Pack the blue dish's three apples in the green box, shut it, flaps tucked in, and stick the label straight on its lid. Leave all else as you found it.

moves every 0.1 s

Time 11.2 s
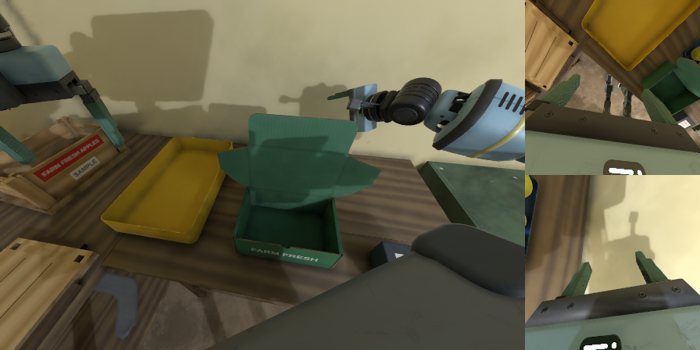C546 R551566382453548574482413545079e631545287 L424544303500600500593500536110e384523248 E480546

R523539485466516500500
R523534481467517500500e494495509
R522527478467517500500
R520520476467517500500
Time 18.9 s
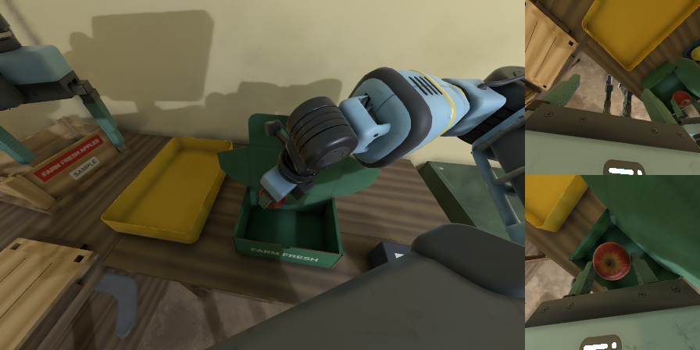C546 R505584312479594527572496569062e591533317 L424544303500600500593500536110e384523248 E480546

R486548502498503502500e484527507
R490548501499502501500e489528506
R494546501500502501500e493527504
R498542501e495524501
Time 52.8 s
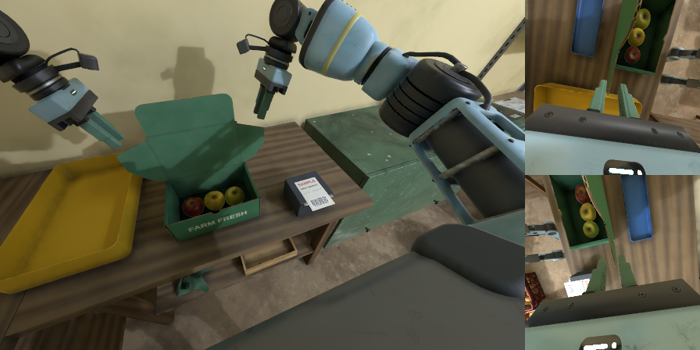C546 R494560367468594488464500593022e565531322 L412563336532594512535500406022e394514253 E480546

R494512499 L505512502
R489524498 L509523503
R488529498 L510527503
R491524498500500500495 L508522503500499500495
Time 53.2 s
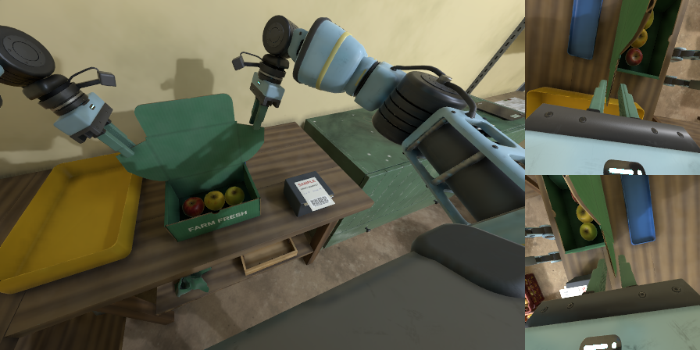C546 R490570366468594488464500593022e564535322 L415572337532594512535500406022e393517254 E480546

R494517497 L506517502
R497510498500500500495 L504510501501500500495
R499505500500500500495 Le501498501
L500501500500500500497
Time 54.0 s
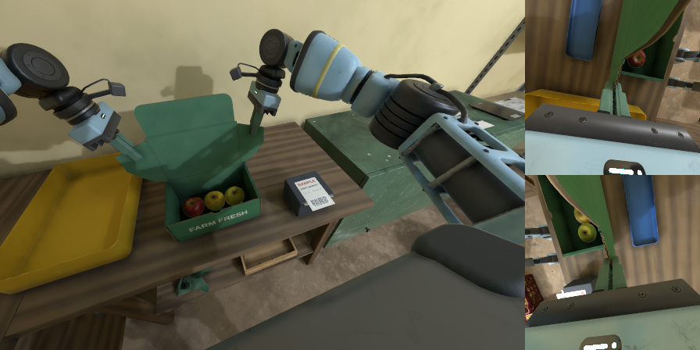C546 R489574365468594488464500593003e563538322 L417576338532594512536500407003e393518255 E480546

R500500500500500500497
hold
L500500500500500500505
R500500500500502500505 L501500500500499500500
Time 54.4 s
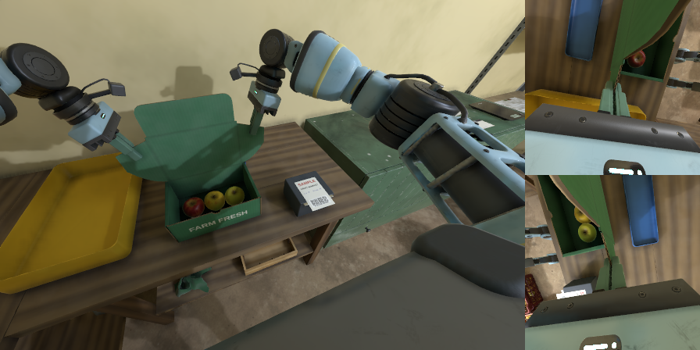C546 R489574365468594488464500593002e564538322 L417576338532594512536500407002e393518255 E480546

R500500498500507500500 L502500498500494500500
R501500496500513500500 L503500496500487500500
R501499495500517500500e517497499 L503500495500483500500e488497488
R500499494500519500500e517495498 L504500495500481500500e489496487
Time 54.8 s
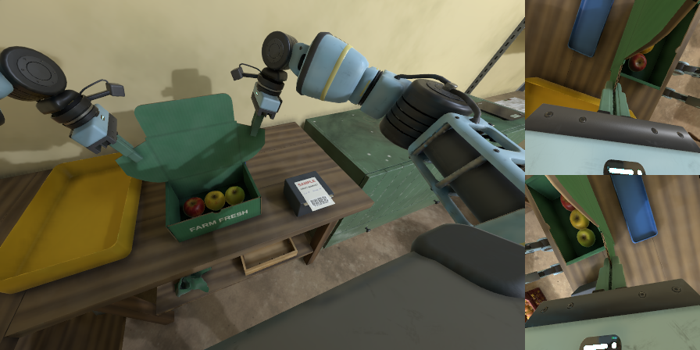C546 R489574364467594493480500598002e569538322 L417576337529594517551500414003e390516252 E480546

R500499494500519500500 L504500495501481500500e493490488
R500499493500519500500 L504501495501481500500
R499499493500520501500 L505501495501481500500e495493491
R499499493500520501500 L505501495501481500500e496494492
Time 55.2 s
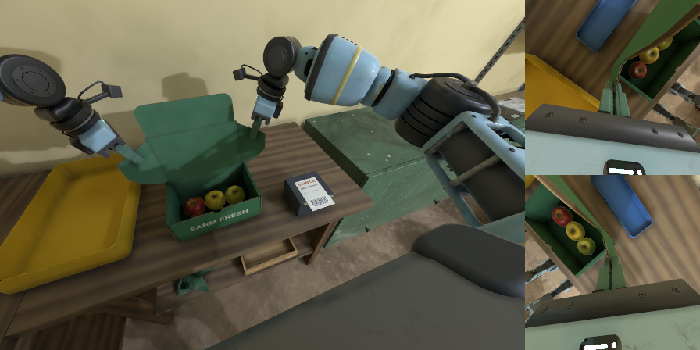C546 R489574361466594506513499599002e575537321 L419576334522594527575501434003e388513247 E480546

R498499493500519501500 L505501495501481500500e498493494
R498499493500519500500 L505501496501481500500e497496494
R498499493500519501500 L506501496501480500500e496501496
R498499493501520501500 L506501496502480501500e498498496
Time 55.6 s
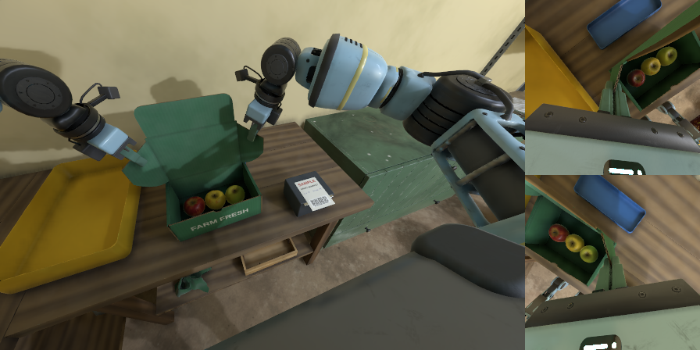C546 R489574358467593516540498591002e578535321 L422576332514593534591501459003e386511244 E480546

R497499493501520501500 L506501496502481501500e501495498
R497499493501519501500 L506501496502481501500e502496500
R497500492501519502500 L507502496503481501500e502498501
R497500492501519502500 L507502497503481500500e502500502
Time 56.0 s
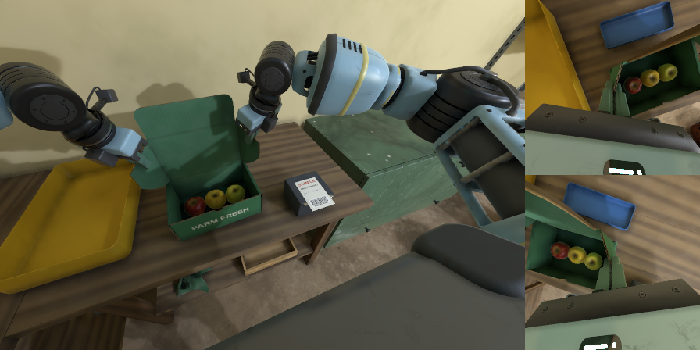C546 R488574355471592527562497578002e578534320 L425576331505592539598502483003e387510243 E480546

R497500493502519502500 L507502497504481500500e504498503
R497501493502519503500 L507502497504481501500
R497501492502519503500 L507502496505481501500e505499505
R497501491502519504500 L507503496506481500500e504501505
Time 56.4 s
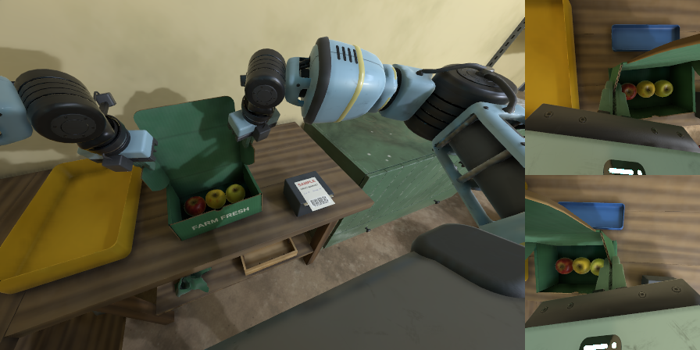C546 R486575351477589540584497555002e576532321 L428576329492589544599502515003e388509245 E480546

R496502491504518505500 L507504496507482500500
R497503491505517505500 L507505495508483501500
R499505489507515507500 L507507493511485501500
R500507487510513507500 L507509491514487502500e502504505
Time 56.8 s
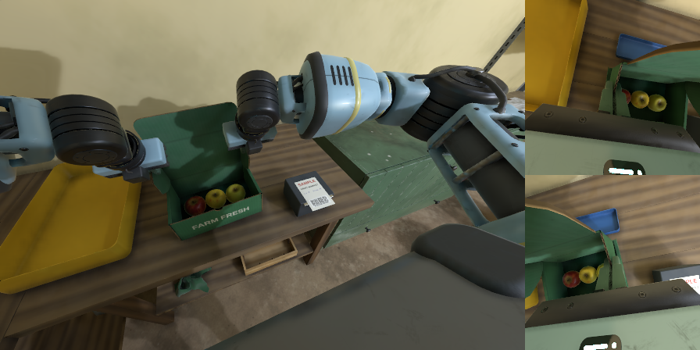C546 R485577348480583552593500536002e574533321 L431578327482584552594499535003e391507247 E480546

R502509487513509507500 L506511488516490504500e498513507
R504511487515506507500 L505513487517494505500
R505514487516504507500 L505515487517497506500
R505515488517502506500e500513502 L504516488517498507500
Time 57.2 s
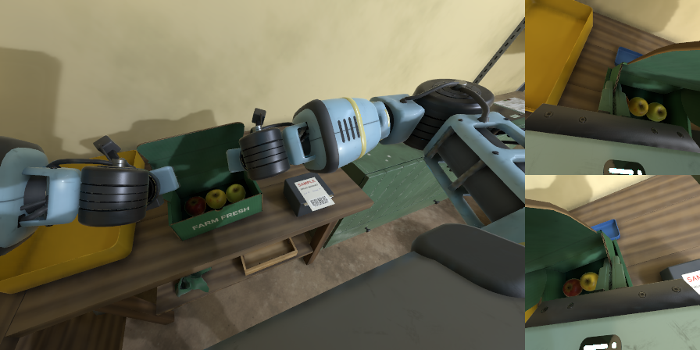C546 R487583342476564573596506527002e574537322 L434584322470564571590495543003e391513250 E480546

R505515489518501506500e497514502 L503518489518499506500
R504516490518501506500e493518502 L502518490518500506500
R503517492517501506500 L502519491517500506500
R503517493517501505500 L503519492517499506500
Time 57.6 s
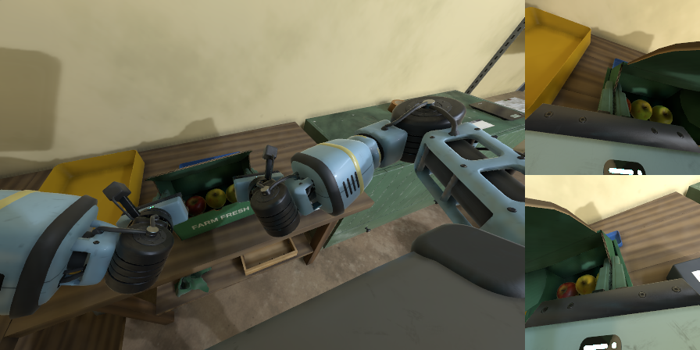C546 R488589337470539587595508529002e572545322 L436591317465539585591492541003e394522257 E480546

R502515493515501504500 L503518493515499505500
R502512495512501504500 L502514494512500504500e500540508
R501506497507500502500 L501509496506500502500e494529501
R500502499503500500536 L500504497502500501536e496514499
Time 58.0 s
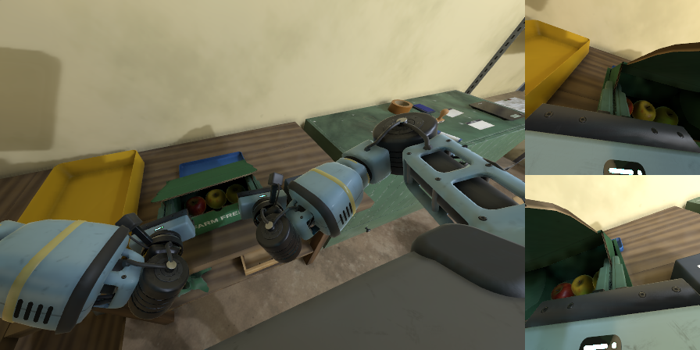C546 R489593335468524592595509531002e569553322 L437595316462524590591491541003e396536262 E480546

Le498503499
hold
L499501500
R499500500
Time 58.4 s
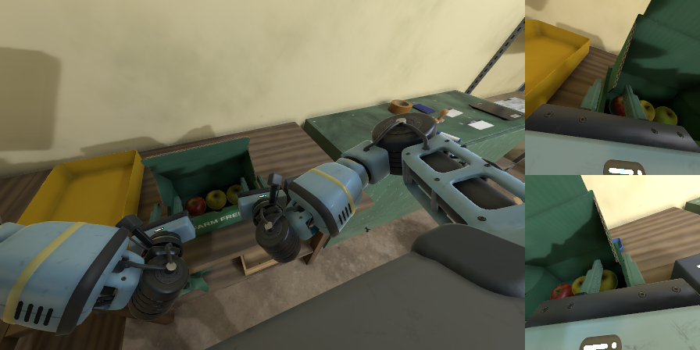C546 R489594336469524592595509530038e569553322 L436595315462524589591491541039e395537262 E480546

hold
hold
hold
hold
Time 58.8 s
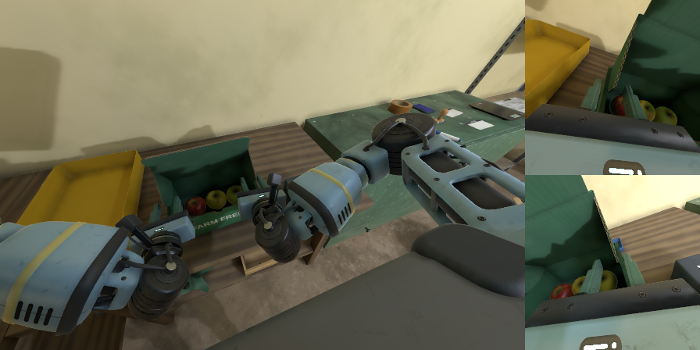C546 R489594336469524592595509530038e568553322 L436596315462524589591491541039e395537261 E480546

R505493484499500499500e497498500 L508496485
R509484471497501497500e494493501 L518492470498501502500
R505474482493502493500e497482502 L530493472495504506500
R499469502489502489500e502472501 L537497485493507510500
